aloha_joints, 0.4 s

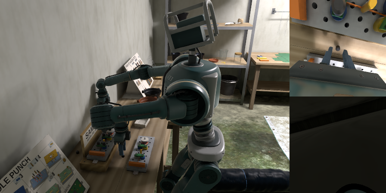R joints 75 31 -91 43 87 -76 13, 601 -327 39, -2 0 -100, -1 -100 0, 32. L joints 90 25 -119 112 -102 64 -90, 360 81 39, 0 1 -100, 0 -100 -1, 33. Torso joints 418. Base. Camera 50 1036 781, 17 -90 -40, -98 -18 -2
[1.576, 0.441, -2.077, 1.959, -1.775, 1.112, -1.578, 0.30, 1.316, 0.538, -1.581, 0.753, 1.522, -1.331, 0.235, 0.29, 0.418, 0.000, 0.000, 0.000]

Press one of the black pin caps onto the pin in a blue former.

[1.557, 0.435, -2.086, 1.943, -1.792, 1.100, -1.578, 0.30, 1.316, 0.534, -1.582, 0.746, 1.518, -1.327, 0.234, 0.29, 0.418, 0.000, 0.000, 0.000]
